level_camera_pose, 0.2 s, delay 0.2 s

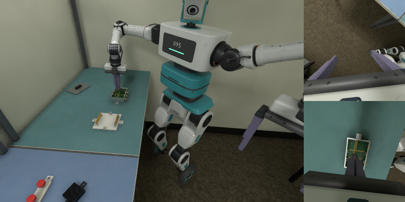R -198 539 872, 0 100 1, 100 0 -5, 2. L 314 328 213, 0 100 0, -64 0 77, 128. Base. Camera 608, 3 59 81, 100 -6 0
R451635468500600501600500495002 L579582303500600500436500577128 B500500500

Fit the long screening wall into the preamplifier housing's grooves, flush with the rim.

R450635468500600500600500495000
